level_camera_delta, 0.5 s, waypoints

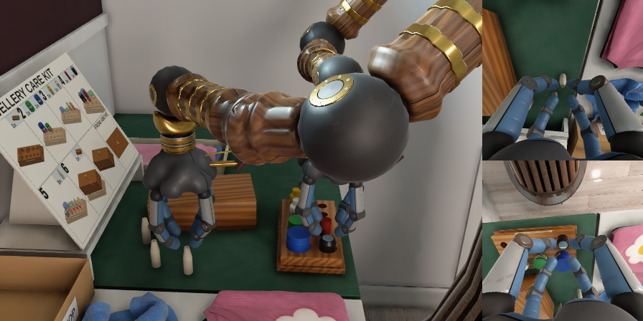R 164 555 867, 0 100 -1, -81 0 -59, 43, tips 0 -31 179, 30 0 179, 0 31 179, -31 0 179. L -111 561 836, 1 100 0, 76 0 -65, 32, tips 0 25 179, 25 0 179, 0 -26 178, -26 0 179. Base. Camera 652, 0 44 90, 100 1 0

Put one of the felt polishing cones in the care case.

R428469669501462500501i500500500m500501500r500500500 L500500501t500500500i500500500m500500500r500500500 B500500500
